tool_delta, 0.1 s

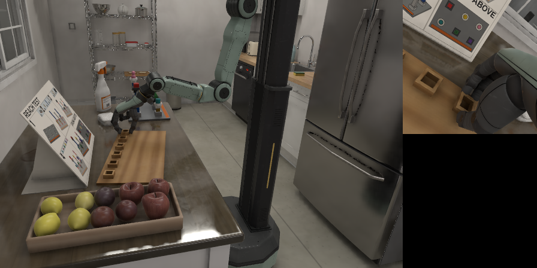R -327 518 1247, -7 100 -1, -99 -7 -9, 28, tips 20 33 148, 31 80 150, 8 80 149, -13 50 70. Base. Camera 1462, 2 39 92, 100 -4 0

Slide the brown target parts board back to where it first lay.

R477489501500499504485t502522493i498487496m499490496r500501498 B500500500
